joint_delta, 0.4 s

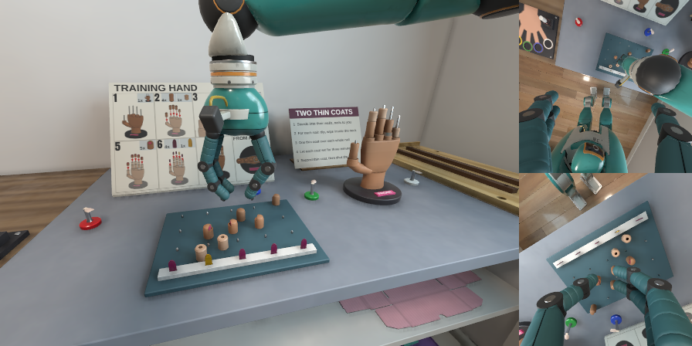R joints 89 57 -73 102 -93 84 -166, 477 -160 112, 1 0 -100, 64 77 0, 21, tips 0 -19 146, 12 19 147, -12 19 147. L joints 129 28 -69 69 -67 106 -15, 435 -66 406, 0 0 -100, 0 -100 0, 126, tips 0 75 145, 12 -74 147, -12 -74 147. Torso joints 459. Base. Head -28 22. Camera 189 -44 263, 82 -44 -38, -47 -88 0

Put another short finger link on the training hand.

R484388468452447472464501i500499500m500499500 B500500500 E499500
